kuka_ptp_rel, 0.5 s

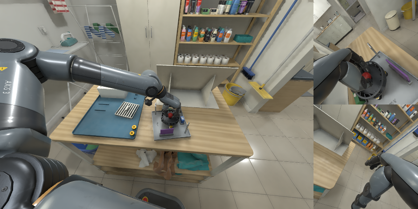R joints 7 81 52 104 -94 112 -172, 380 -419 372, 1 0 -100, 100 0 1, 96, tips 17 -13 122, 29 106 123, 6 107 125, -18 107 121. L joints 96 70 -97 125 108 -34 -15, 481 37 85, 0 0 -100, -18 98 0, 17, tips 17 -29 123, 25 -61 124, 6 -63 125, -14 -42 56. Torso joints 595. Base. Head 15 45. Camera 128 20 512, 68 18 -71, 25 -97 0

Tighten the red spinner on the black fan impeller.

R: PTP_REL {A1 0.01, A2 0.01, A3 0.09, A4 -0.01, A5 0.02, A6 0.07, A7 0.00}
L: PTP_REL {A1 -5.05, A2 -2.66, A3 7.53, A4 -6.30, A5 11.45, A6 -9.51, A7 -20.56}
L: GRIP(22.3)
L: SET_thumb({thumb_x 0.5, thumb_y 16.9, thumb_z 2.8})
L: SET_index({index_x 0.1, index_y -6.3, index_z 1.0})
L: SET_middle({middle_x 0.0, middle_y -10.7, middle_z 3.3})
